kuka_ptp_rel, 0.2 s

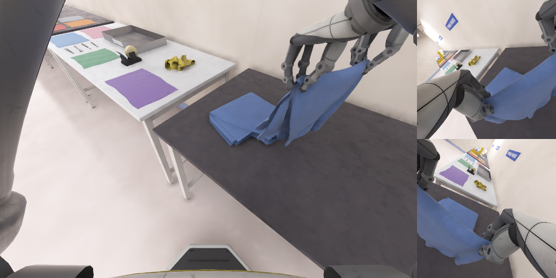R joints 73 101 -47 117 107 -67 13, 557 -408 291, 0 0 -100, 89 46 0, 3, tips 16 34 134, 25 52 135, 8 55 137, -12 52 132. L joints 135 14 -83 97 101 -93 129, 473 -218 290, 0 -1 -100, -93 -38 0, 2, tips 17 -39 135, 25 -57 136, 1 -57 136, -12 -52 131. Torso joints 585. Base. Head 0 49. Camera 132 -4 481, 66 0 -75, 0 -100 0

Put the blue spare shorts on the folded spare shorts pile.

R: PTP_REL {A1 -0.32, A2 -2.11, A3 -0.10, A4 -1.38, A5 0.40, A6 0.16, A7 -3.02}
R: GRIP(0.4)
L: PTP_REL {A1 0.00, A2 -0.45, A3 -0.47, A4 0.09, A5 0.98, A6 -0.70, A7 2.59}
L: GRIP(0.1)
